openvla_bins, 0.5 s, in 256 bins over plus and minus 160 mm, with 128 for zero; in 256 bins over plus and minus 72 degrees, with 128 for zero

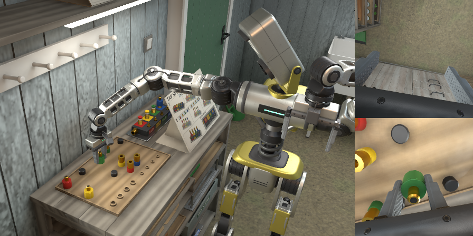R -335 175 1568, -6 86 51, -56 40 -73, 35. L 360 62 1008, -6 86 51, 90 27 -35, 110. Base. Camera 1857, 6 -86 -51

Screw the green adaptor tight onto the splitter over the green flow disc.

158 73 172 129 98 110 60 128 128 128 128 128 128 255 128 128 128
